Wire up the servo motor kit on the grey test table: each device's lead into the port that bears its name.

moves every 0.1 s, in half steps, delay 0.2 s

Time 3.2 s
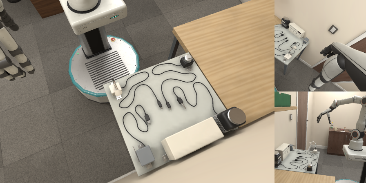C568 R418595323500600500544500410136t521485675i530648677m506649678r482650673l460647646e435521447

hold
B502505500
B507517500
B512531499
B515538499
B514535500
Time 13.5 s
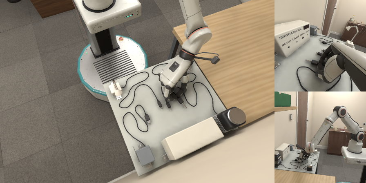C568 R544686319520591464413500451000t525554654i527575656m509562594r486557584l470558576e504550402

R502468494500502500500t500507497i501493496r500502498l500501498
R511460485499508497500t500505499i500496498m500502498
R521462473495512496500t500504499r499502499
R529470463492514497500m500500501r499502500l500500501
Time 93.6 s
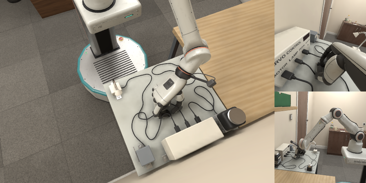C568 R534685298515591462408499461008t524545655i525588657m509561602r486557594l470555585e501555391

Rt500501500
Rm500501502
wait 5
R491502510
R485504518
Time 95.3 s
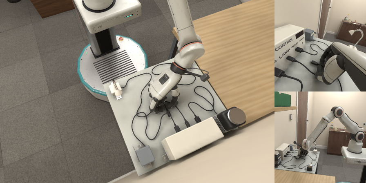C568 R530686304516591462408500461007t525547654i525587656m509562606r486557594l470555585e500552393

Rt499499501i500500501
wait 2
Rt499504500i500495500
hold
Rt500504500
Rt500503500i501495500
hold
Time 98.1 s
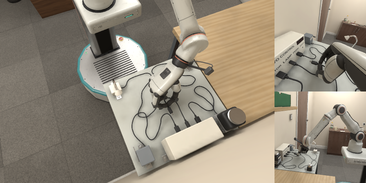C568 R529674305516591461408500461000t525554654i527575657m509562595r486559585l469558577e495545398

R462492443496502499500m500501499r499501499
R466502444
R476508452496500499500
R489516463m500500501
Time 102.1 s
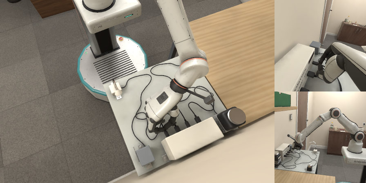C568 R525675280515590460407499464000t523554654i527575657m509563592r486560582l469559574e495555385

R502496494t502505497i501495497m500500501r500500501l501499501
R499498504t501498499i499504499m499499508r500496505l501497504
R495500509t501492501i498511500m499496512r500498507l501498507
R495500509t501491501i498512500m500499507r500499505l500498505
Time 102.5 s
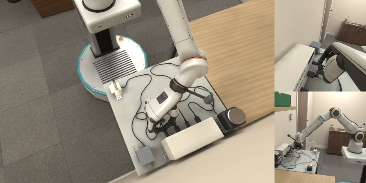C568 R525675280515590459407500464000t524555654i527576656m509563593r486559583l469558575e494554386

R496498507t500491501m500500503r500500503
Rt499493501m500500503r500500503l500500502
Rm500500503r500500503l501500502
R499498502t499496501m500500503r500500503l501500502
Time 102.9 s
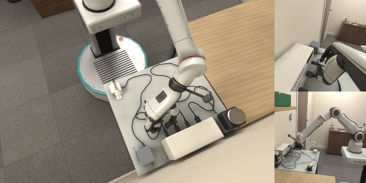C568 R524675281515590460407500464007t525546654i525587656m509561601r486558588l469556580e494554386

Rm500501503r500500503l501500502
R498490506t499493500i499504500r500500503l500500502
R494474513t499487500i499510500r500499502l500500502
R493458521t498483502i498514503
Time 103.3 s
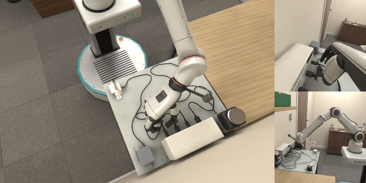C568 R524675281516590460407500464012t524542655i525589656m509561605r486558592l469556583e494553387

R492444531498500499500t499491503
R492436542496498499500t500498503
R494430549494498498500
R496430551494498498500t500502500
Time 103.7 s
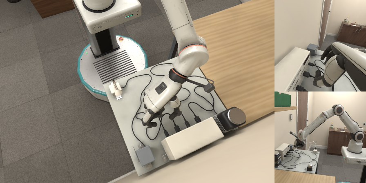C568 R523663288516589458407500463033t523528658i523603659m509562606r486557593l469556584e490544394

R496434549495498496500
R496442543
R496450537498500499500
R496460530496500499500
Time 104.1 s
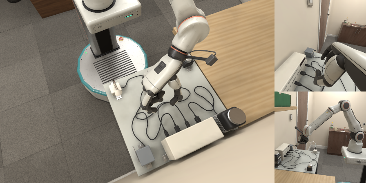C568 R523649298519587454408500462031t523530658i523603659m509562606r486557593l469556584e483534406

R496468524
R499476516498498499500
R499488508
hold
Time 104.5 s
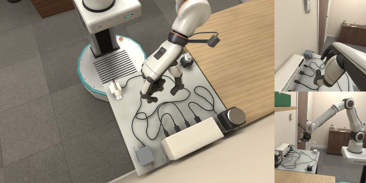C568 R523642303520586452408500461031t523530658i523603659m509562606r486557593l469556584e479531411

hold
hold
hold
hold
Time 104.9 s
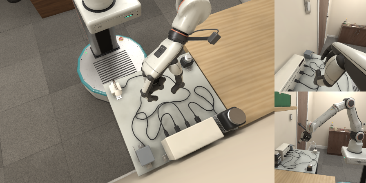C568 R523642303520586453408500461031t523530658i523603659m509562606r486557593l469556584e479530412

hold
hold
hold
hold
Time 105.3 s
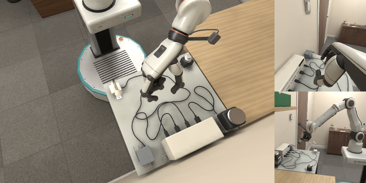C568 R523642303520586453408500461031t523530658i523603659m509562606r486557593l469556584e479530412

hold
hold
hold
hold
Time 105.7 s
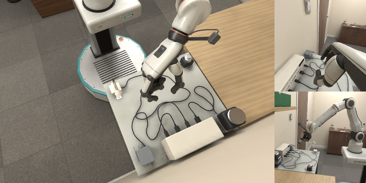C568 R523642303520586453408500461031t523530658i523603659m509562606r486557593l469556584e479530412

done
